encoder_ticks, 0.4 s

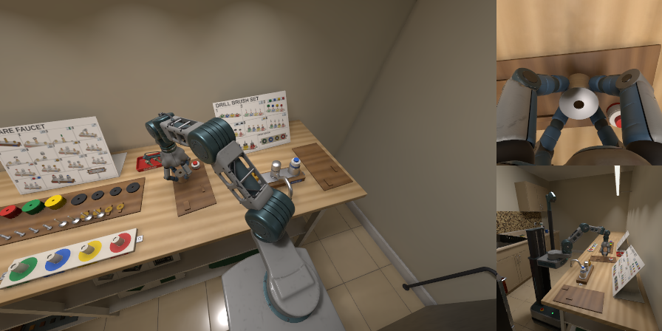R joints -5 -32 40 72 1 68 81, 605 304 66, 1 0 -100, 72 -70 1, 43, tips 0 -32 156, 31 0 157, 0 30 157, -31 0 157. Torso joints 572. Base. Head -16 47. Camera 17 141 684, 65 -19 -73, -28 -96 0
1989,1680,2504,2864,2057,2821,2968,43,0,-32,156,31,0,157,0,30,157,-31,0,157,572,0,0,2048,1866,2584

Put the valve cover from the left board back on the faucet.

2032,1649,2414,2852,2054,2925,2961,28,0,-8,145,-6,0,136,0,-6,136,6,0,136,572,0,0,2048,1867,2583
